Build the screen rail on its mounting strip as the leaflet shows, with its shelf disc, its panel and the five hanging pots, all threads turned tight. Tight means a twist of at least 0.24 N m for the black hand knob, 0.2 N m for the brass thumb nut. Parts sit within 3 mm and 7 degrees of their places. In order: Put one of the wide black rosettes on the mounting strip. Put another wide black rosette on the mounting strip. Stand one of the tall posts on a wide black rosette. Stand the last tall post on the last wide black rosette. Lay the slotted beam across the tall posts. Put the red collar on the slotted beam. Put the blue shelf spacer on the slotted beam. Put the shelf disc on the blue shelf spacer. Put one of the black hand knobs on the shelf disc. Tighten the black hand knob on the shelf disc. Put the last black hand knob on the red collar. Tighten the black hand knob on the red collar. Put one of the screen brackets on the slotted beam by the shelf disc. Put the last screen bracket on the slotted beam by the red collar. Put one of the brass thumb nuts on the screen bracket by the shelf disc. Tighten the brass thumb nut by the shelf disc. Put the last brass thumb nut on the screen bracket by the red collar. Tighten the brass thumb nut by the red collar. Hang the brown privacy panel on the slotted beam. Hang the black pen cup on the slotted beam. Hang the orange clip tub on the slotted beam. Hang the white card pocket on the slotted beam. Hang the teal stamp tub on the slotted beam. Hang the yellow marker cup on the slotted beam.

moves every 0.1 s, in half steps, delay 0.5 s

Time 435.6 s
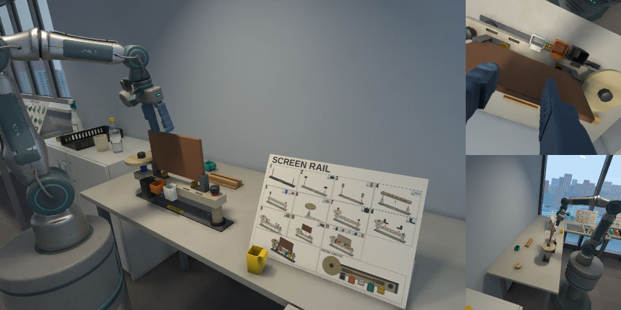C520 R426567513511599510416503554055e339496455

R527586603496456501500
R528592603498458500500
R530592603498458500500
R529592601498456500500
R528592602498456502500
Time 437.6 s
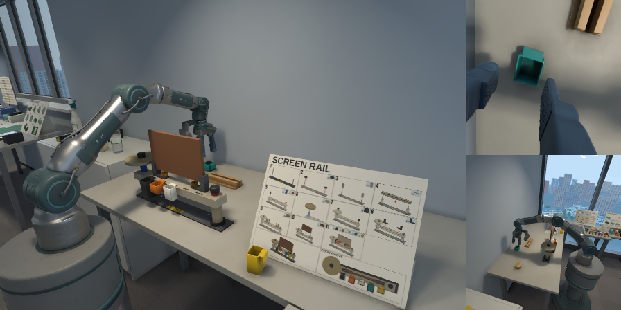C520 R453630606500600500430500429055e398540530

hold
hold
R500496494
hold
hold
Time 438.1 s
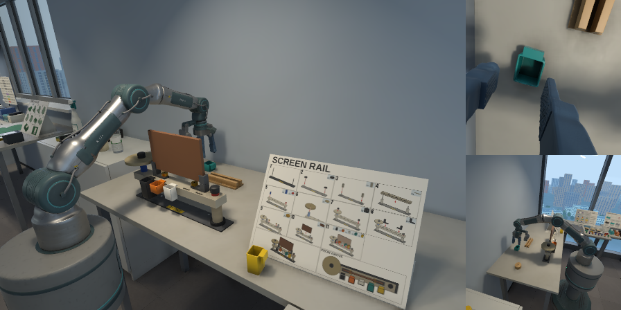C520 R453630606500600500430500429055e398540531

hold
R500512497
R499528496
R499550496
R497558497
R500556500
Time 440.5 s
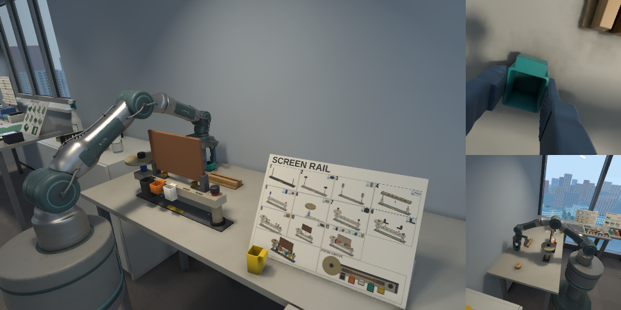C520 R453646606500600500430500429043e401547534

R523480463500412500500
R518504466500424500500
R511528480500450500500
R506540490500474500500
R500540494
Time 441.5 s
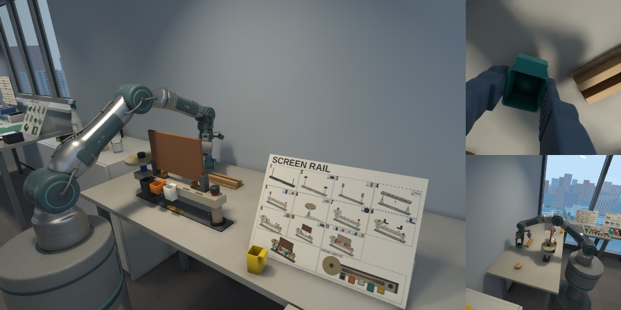C520 R459643597500600500508500400043e403542528

hold
hold
hold
R498492496
R500486494
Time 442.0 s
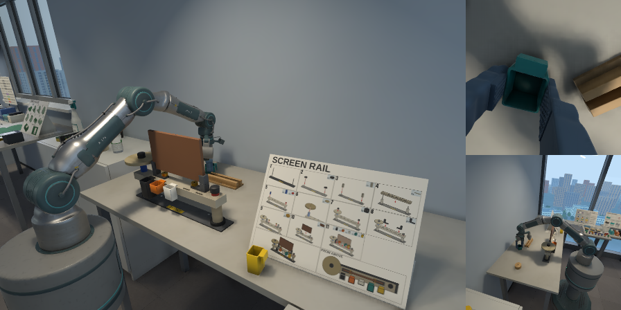C520 R459646597500600500508500400044e403543529

R500470494
R500454496502506500500
R498438500502524498500
R496434502500546496500
R492448508502572494500
R493468511503592494500
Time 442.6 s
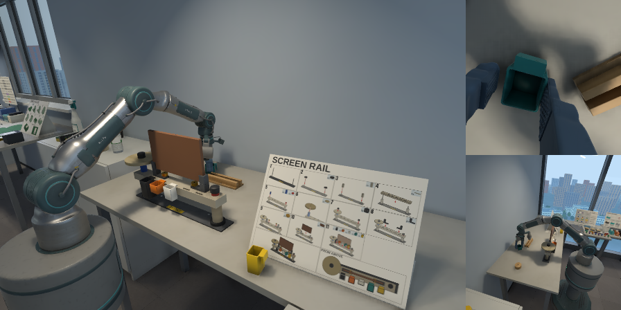C520 R459645596500600500508500400055e403542528

R493482512504602493500
R492488512508604492500
R492492513509604492500
R493490513511604492500
R492490512512604494500
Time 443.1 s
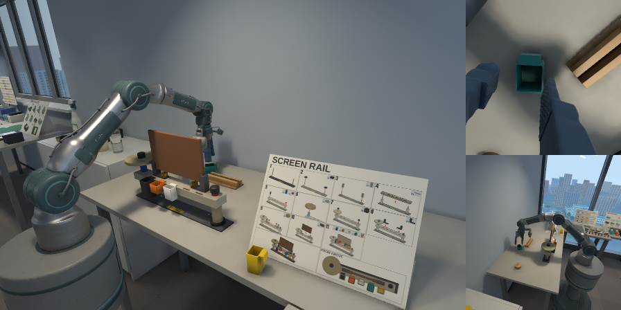C520 R459632597503600501477501403055e400537526

R491490511514604493500
R493490511516602494500
R493490512516602493500
R493490511519602492500
R492492513520602491500
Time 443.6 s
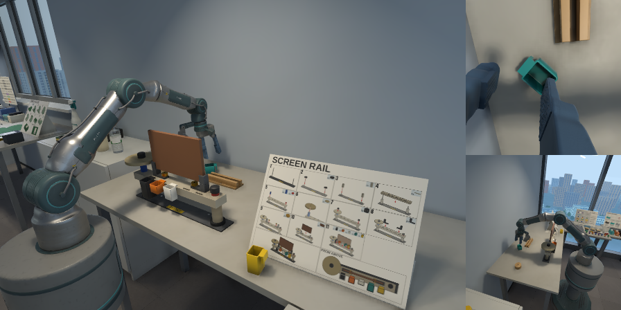C520 R457629601512599501406511469055e396534527

R492490511521602493500
R493492511522600495500
R492498509522590495500
R493506508520576493500
R496512505515550495500
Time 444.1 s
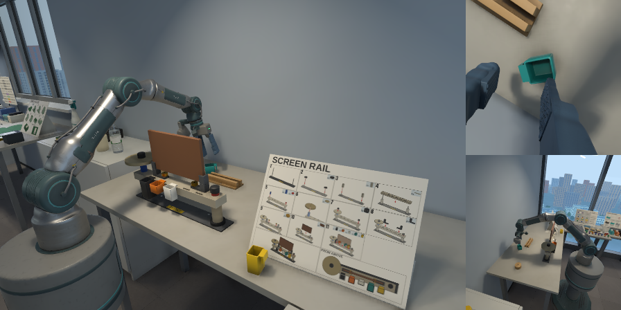C520 R455628605518598501414515549055e393533528

R498514502507526497500
R498508498502510500500
hold
R500496498502500500500
hold
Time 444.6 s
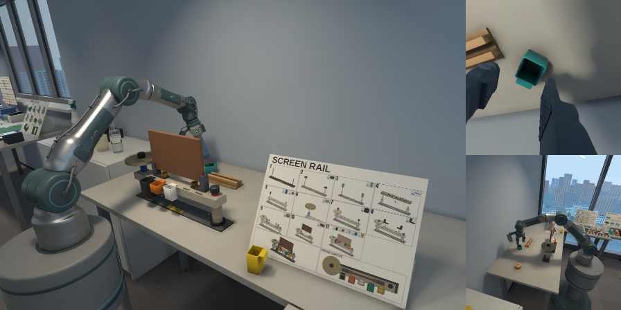C520 R454628608525597502480503598055e390533530

hold
R502506498
R504518498
R508534497
R512544497
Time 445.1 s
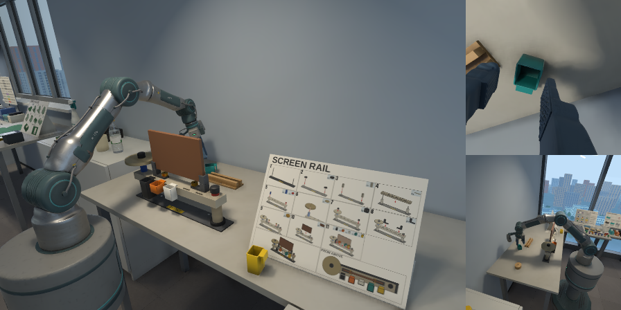C520 R453630608526597502492500600055e390534530

R514550497
R512548497500502500500
R510534495
R506522494
R504510494
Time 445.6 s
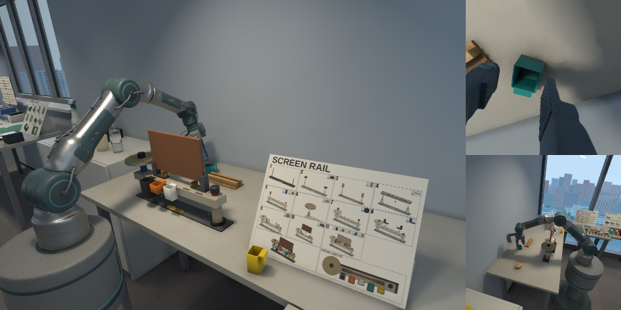C520 R454634609526597502492500600055e391535531

R500504494
hold
hold
R500498498
R500498498500500500484
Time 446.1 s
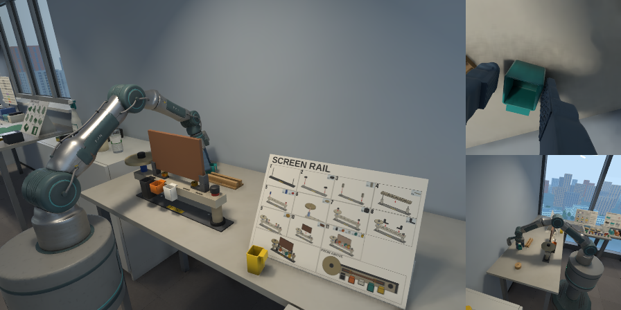C520 R457645608526597502493500600055e394541534

hold
hold
hold
hold
hold
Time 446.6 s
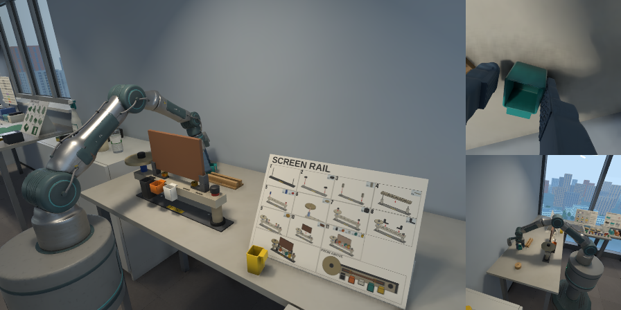C520 R457646608526597502493500600055e394541534

hold
hold
R498496498
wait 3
R500488498
R498476494500498500500
R497450484500496500500
R494426467500494500500
R488404447500490500500
R485396426500486502500
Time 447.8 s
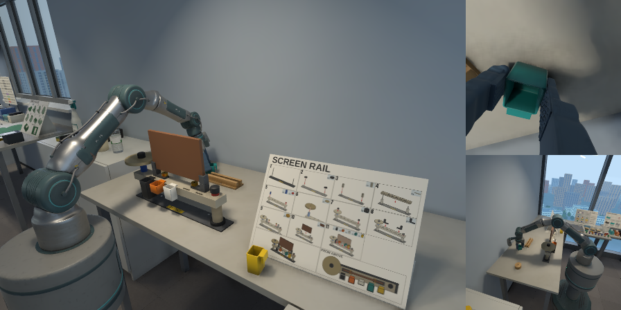C520 R457646608526597502493500600043e394541534

R482394411500484502500
R482398402498484502500
R481400401498482502500
R482402400497480504500
R481402401499480504500
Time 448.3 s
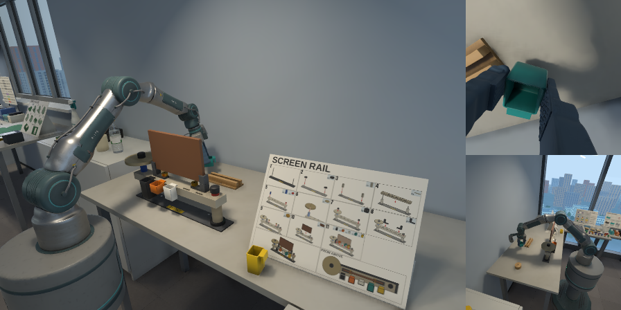C520 R456629600526596504487500599043e390526522

R480400401498482501500
R481400402497482501500
R481400400497482501500
R482402400499482502500
R481400400499480502500
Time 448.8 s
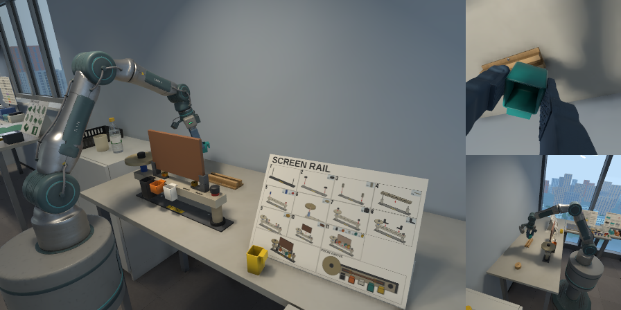C520 R452606579524597507472500596043e381509503

R481402400499480502500
R481406398498480499500
R479424391498480499500
R477444385498478499500
R477470373499476502500
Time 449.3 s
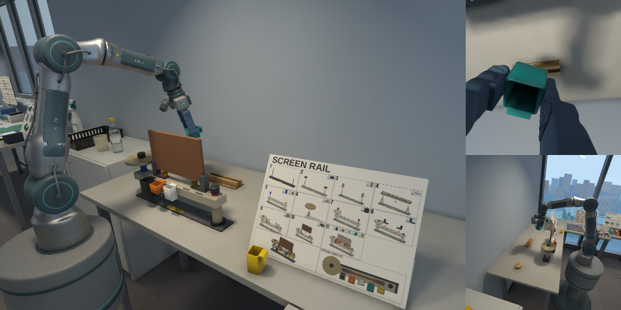C520 R447581554522597511457500590043e367498480

R474490369499474502500
R475512375498476499500
R478532389499480499500
R485568418499486499500
R490600449497490500500
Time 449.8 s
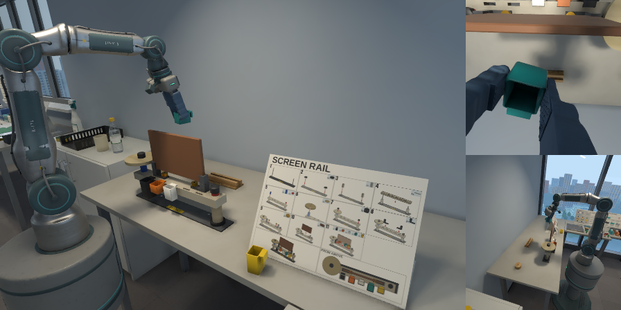C520 R442561527520597515440500580043e350495463

R495624472497494500500
R497632481
R497636484500498500500
R495632485
R494622487500498497500
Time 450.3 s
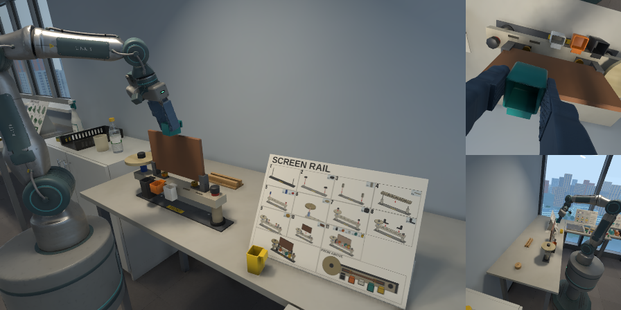C520 R436566498518596520426500567043e335496457

R495604488
R496570493
R497536497500500500500
R497512500
hold
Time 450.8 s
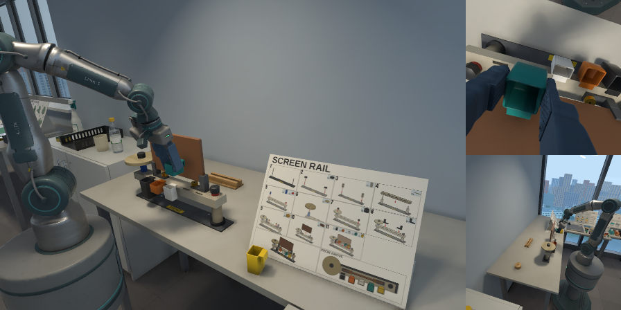C520 R436601492516597520423500564043e343495460

hold
hold
hold
hold
R498498501
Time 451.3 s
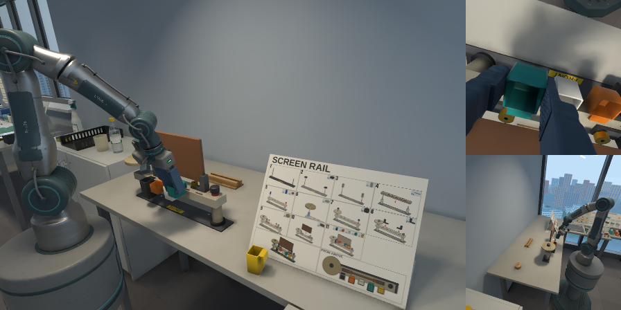C520 R435618491517597520423500564043e352495462

hold
hold
R497498500
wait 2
R500498503
R502500506
R506504508497500500500
R508506509496500501500
R506508508
R502508506
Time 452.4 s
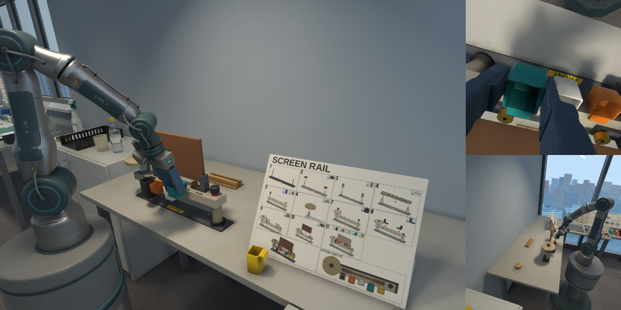C520 R435618491517597520423500564043e352495462

R500510503
R501512502
R501510502
R500508503
hold
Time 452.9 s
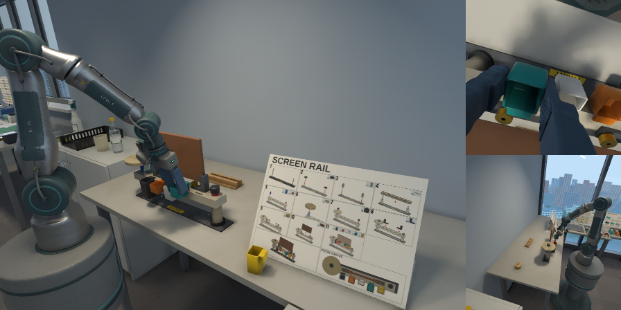C520 R437620493516597518423501564043e356495464

R498500501
hold
hold
R498502501
R498506501
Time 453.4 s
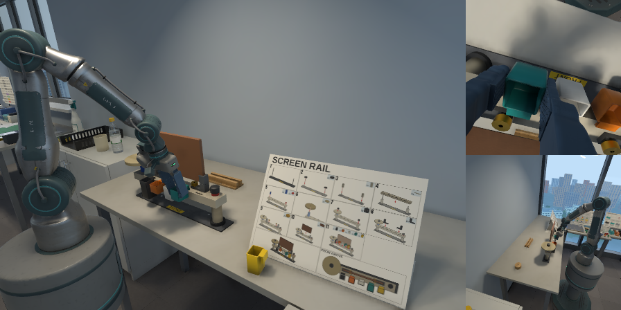C520 R437622493516597518423501564043e358495464

R497510500
R497512500500498500510
R496508501500498500509
hold
hold
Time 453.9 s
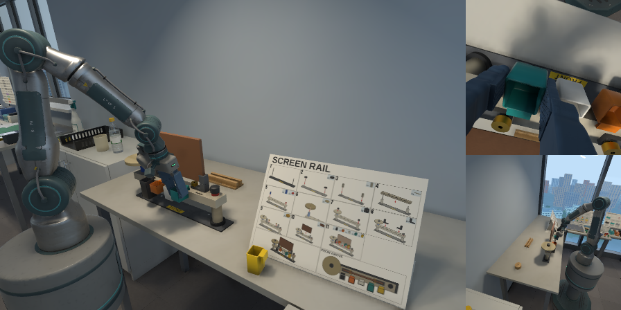C520 R437623493516597518423501564043e358495464

R497496500
R497488500
R496476501
R496466501
R499458498
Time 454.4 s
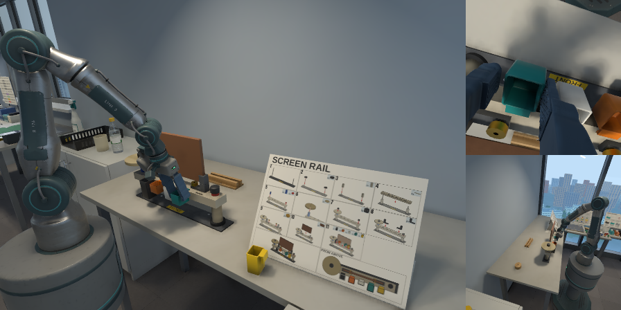C520 R437625494516597518423501563053e360496465

R504454492
R513452484498500501507
R527460467497498503500
R546470449494496502500
R566484426493494503500
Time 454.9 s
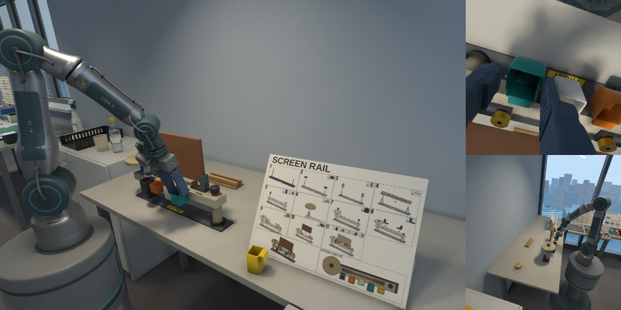C520 R436620494516597518423501563052e357495464

R579498409492494503500
R587508400491494505500
R589514398491492504500
R588516398489492506500
R589518397489492505500
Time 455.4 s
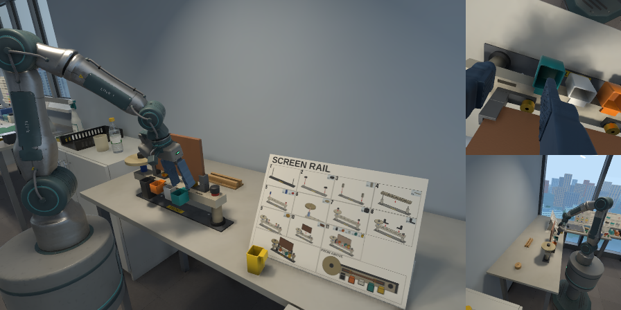C520 R446610483514598515421502561059e358495463

R589518397489494505500
R590518397491492504500
R589518399491492504500
R589518401490492504500
R581522411490494504500
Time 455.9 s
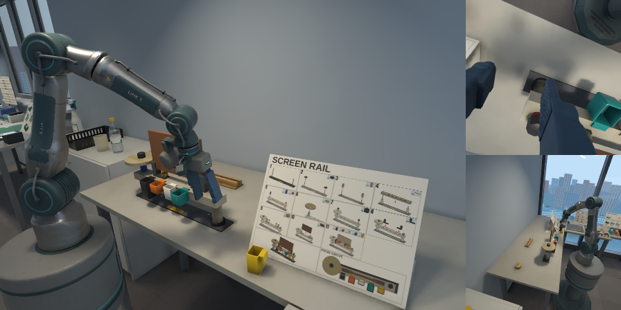C520 R466613460508599510417501556059e377499460

R566526424492494502500
R543526450494496501500
R521520477
R506510494497500499500
hold
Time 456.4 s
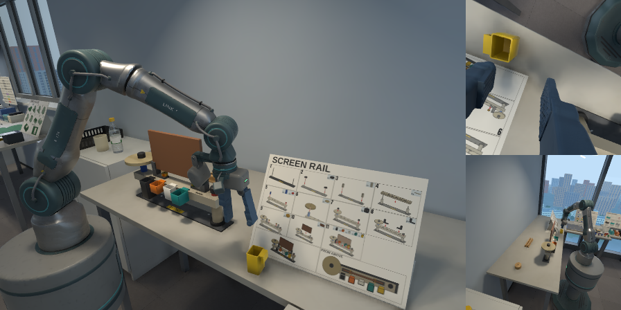C520 R490619434502600503413500550059e402510451

hold
R498498501
hold
R498504501
R497512499
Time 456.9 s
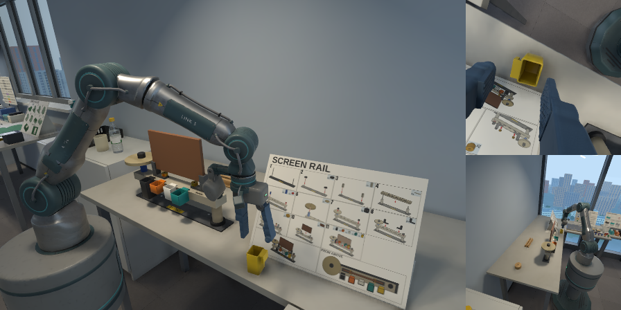C520 R498624425500600500412500548059e413519446

R497526499
R497542499
R498550501
R498550501
R497542499
R501530497
R501518497
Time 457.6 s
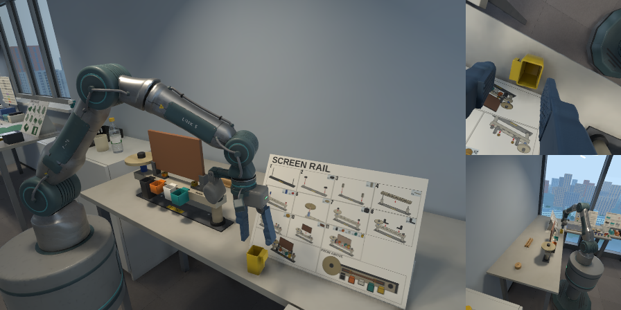C520 R498627424500600500412500548059e414520445

R502508499
R500500500
hold
R498498501500500500484
hold
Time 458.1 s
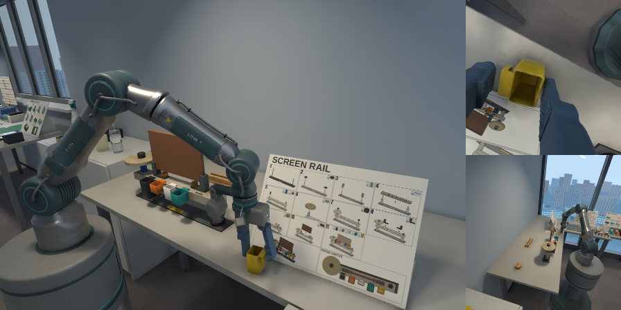C520 R498639424500600500412500548059e419524444

hold
R497496499
hold
hold
hold
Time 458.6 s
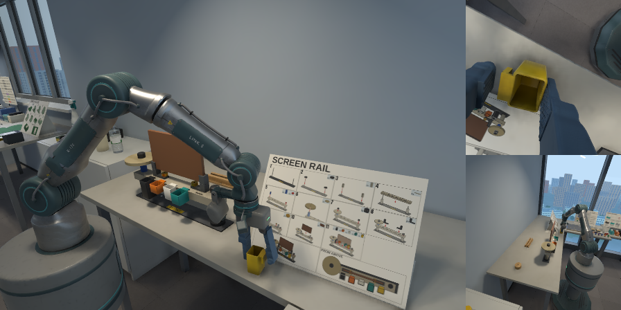C520 R499641424500600500412500548048e420525444

R497490502
R493482504499496498500
R474472519499482498500
R451468536500464500500
R421472557500440500500
R400480572500424500500
R388484583501414502500
R386484585500412502500
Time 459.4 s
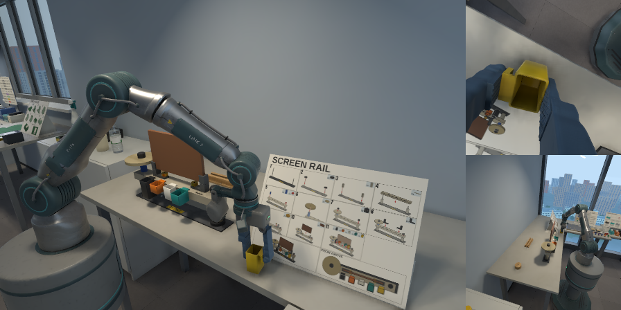C520 R498639424501600500411501546047e417523445

R388486583500412502500
R386486582502414502500
R396492576501422503500
R412502565501432503500
R443520542500454503500
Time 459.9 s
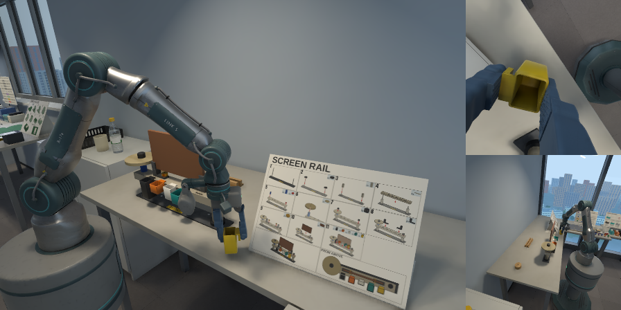C520 R478634439501600499400501495047e403511452

R471534522501476501500
R488538508
R494530502
R497518500
R497508500500500500512
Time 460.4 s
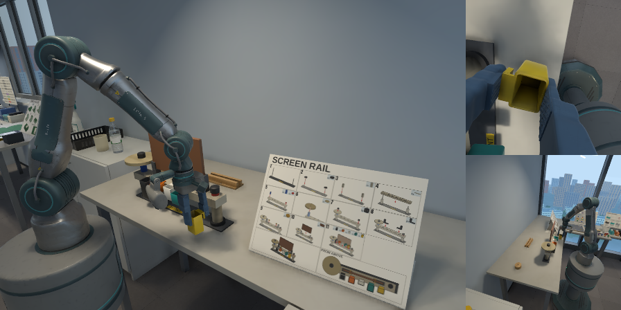C520 R452632459501600499429500430047e383501461

hold
R498498501
hold
hold
hold
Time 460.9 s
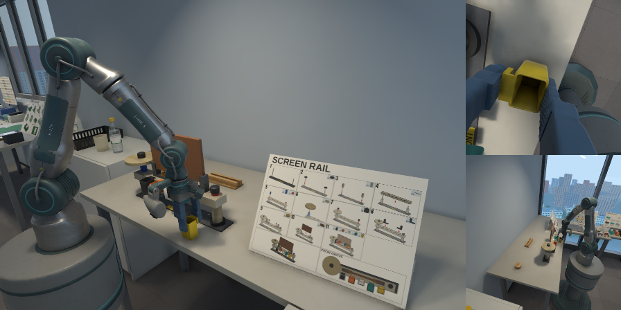C520 R448640462500600500437500423047e387502462

R496494498
R496488498
R495472497
R496452498502504499500
R494424499505520496500
R491406502508538494496
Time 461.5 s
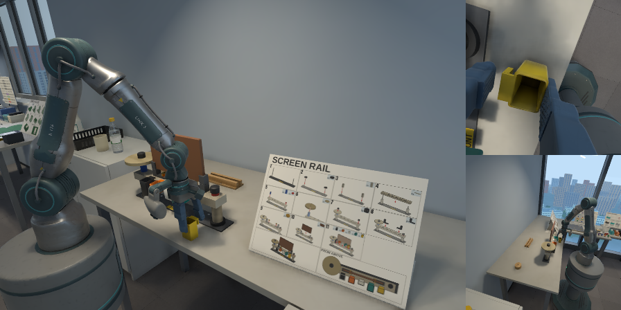C520 R448641462500600500437500423059e388502462

R487408504514562492500
R486428503521582492500
R485462504529596494500
R482492504533600497500
R482508505535600501500
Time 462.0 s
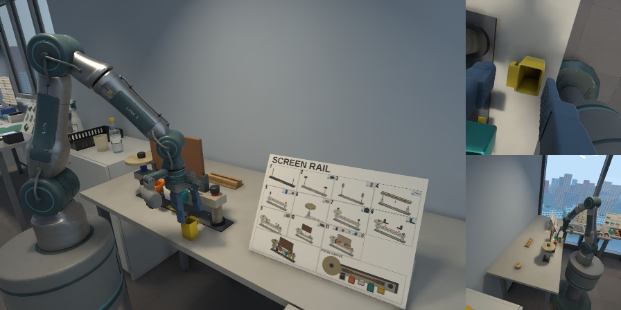C520 R448629461502600502430503429059e379499461

R483510504536596504500
R484514505537586508500
R484518504533574508500
R490522502522548506500
R493518500513524502500
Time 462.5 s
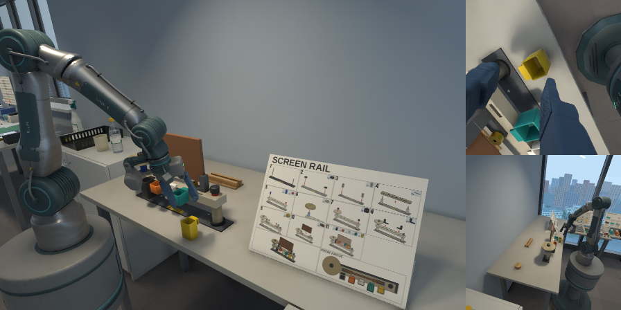C520 R444618462515597518401515501055e361496460

R494510499504508499500
R494502499
hold
hold
R501508504
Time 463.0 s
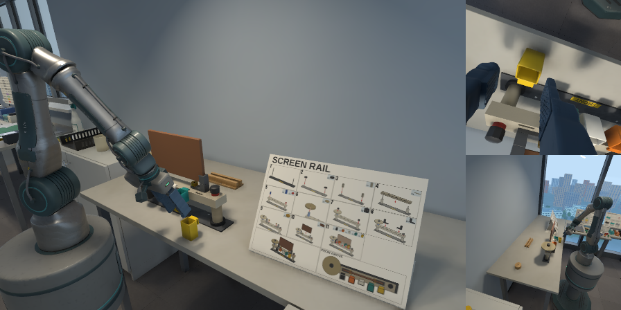C520 R441623463526592531422501563055e360495459

R505520509
R509536514
R511544517
R512548518
R513546515500500500500
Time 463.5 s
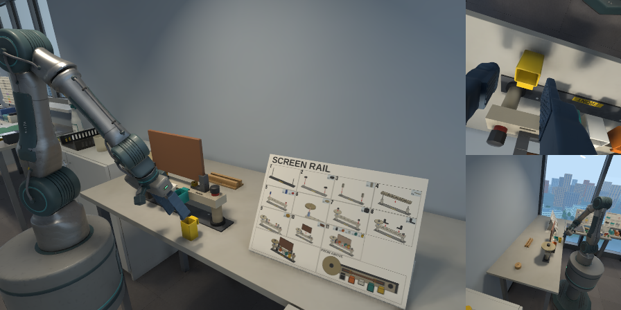C520 R441624463527591531423501564055e361496459

R510536510
R508524506
R504510502
R501504502
R500500500
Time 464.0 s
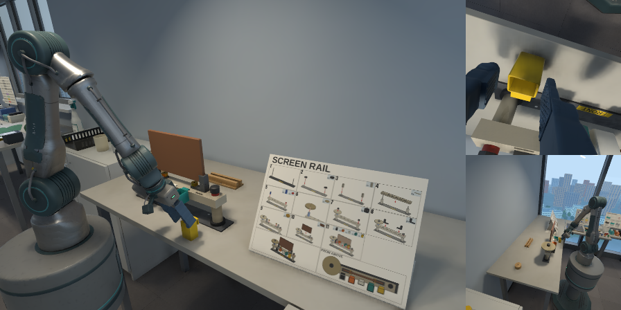C520 R444635467526592530423501564055e371497457

hold
hold
R497496500500500500484
hold
hold
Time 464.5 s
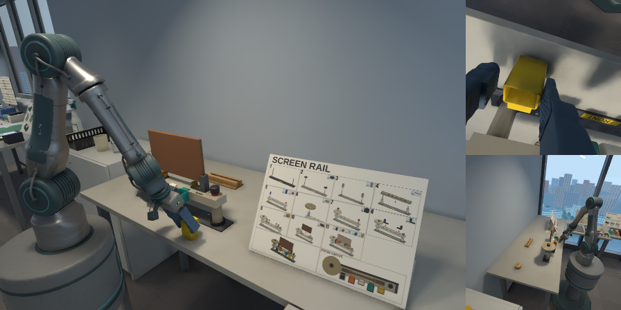C520 R446640468526592531423501564055e379500456

hold
hold
hold
R498492501
R498480501
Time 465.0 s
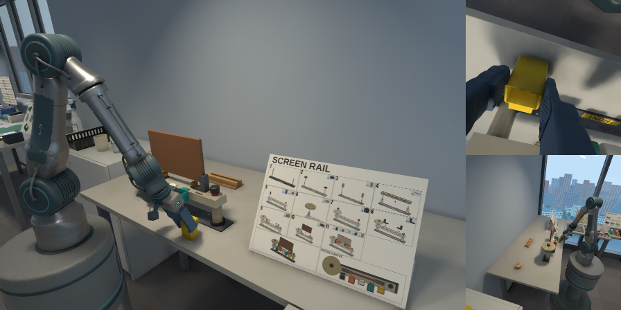C520 R446640468526592531423501564043e379500456

R501456507
R504432515
R510410525
R512402534
R514420535
R514450533
R511482522
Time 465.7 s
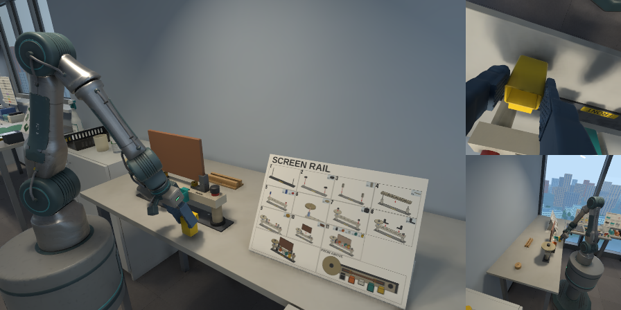C520 R446634469526592531423501564043e375498457

R505502512
hold
hold
hold
hold
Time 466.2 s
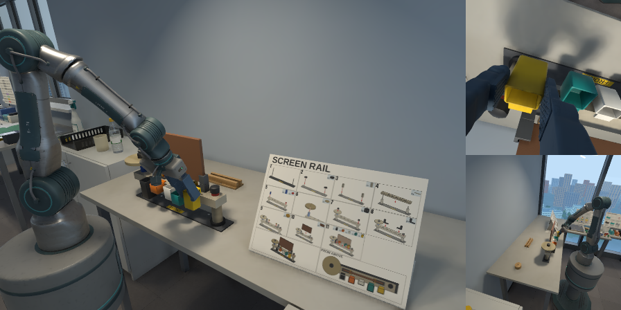C520 R450616477526592530423501564043e360495461

R498500507
R497502515
R496504524
R495506528502500499500
R495508525
R497508518
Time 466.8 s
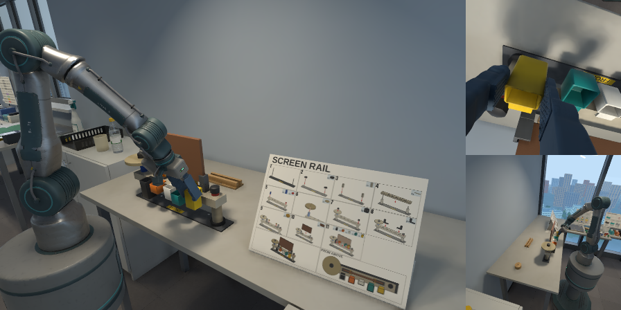C520 R451617477526592531423501564043e361496461

R499510508
R498512504
R498512501
R498508501
hold
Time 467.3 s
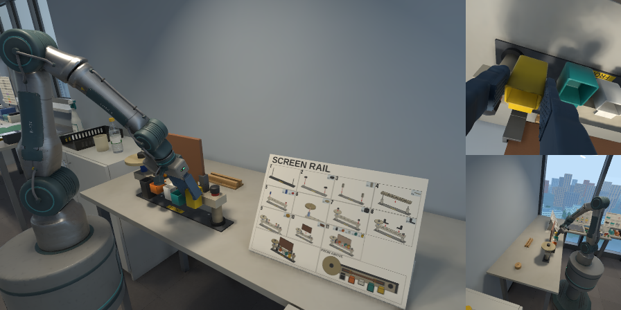C520 R450619483526591531423501564043e362496462

hold
R498502501
R498506501
R497510500
R497512500500500500510
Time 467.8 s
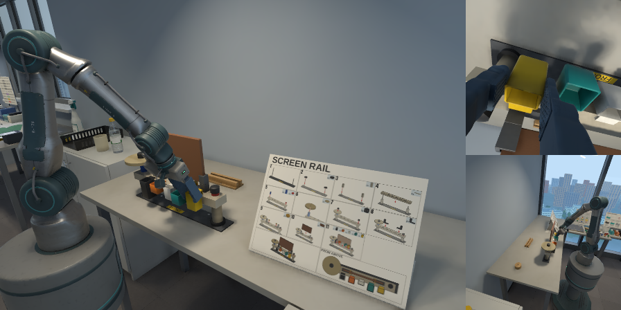C520 R450622484526591531423501564043e365496462

R496506501500500500509
R494494499
R493472501
R492452499
R485426489
